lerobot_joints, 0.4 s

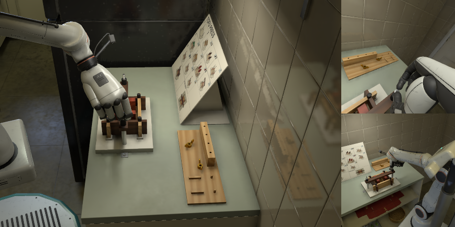R joints 12 -17 126 -56 60 76, 492 -190 147, 24 3 -97, 17 -98 2, 0, tips 24 51 155, 26 81 157, 9 63 96, -14 59 86, -30 57 78. Torso joints 404. Base. Camera 204 -1141 950, 34 70 -62, 91 -41 3
{"j1.pos": 12.0, "j2.pos": -17.4, "j3.pos": 125.5, "j4.pos": -55.7, "j5.pos": 59.8, "j6.pos": 76.5, "grip.pos": 0, "thumb_x.pos": 24.2, "thumb_y.pos": 51.4, "thumb_z.pos": 154.9, "index_x.pos": 25.8, "index_y.pos": 81.2, "index_z.pos": 156.5, "middle_x.pos": 9.4, "middle_y.pos": 62.5, "middle_z.pos": 95.9, "ring_x.pos": -13.9, "ring_y.pos": 58.8, "ring_z.pos": 85.9, "little_x.pos": -30.2, "little_y.pos": 56.8, "little_z.pos": 77.8, "t1.pos": 404.2, "forward.pos": 0.0, "left.pos": 0.0, "turn_left.pos": 0.0}

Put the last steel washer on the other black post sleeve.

{"j1.pos": 11.3, "j2.pos": -16.0, "j3.pos": 124.2, "j4.pos": -56.7, "j5.pos": 62.4, "j6.pos": 75.1, "grip.pos": 0, "thumb_x.pos": 24.5, "thumb_y.pos": 53.4, "thumb_z.pos": 154.0, "index_x.pos": 26.8, "index_y.pos": 78.3, "index_z.pos": 154.6, "middle_x.pos": 9.4, "middle_y.pos": 62.6, "middle_z.pos": 96.2, "ring_x.pos": -14.2, "ring_y.pos": 58.8, "ring_z.pos": 85.2, "little_x.pos": -29.7, "little_y.pos": 56.7, "little_z.pos": 77.8, "t1.pos": 404.2, "forward.pos": 0.0, "left.pos": 0.0, "turn_left.pos": 0.0}
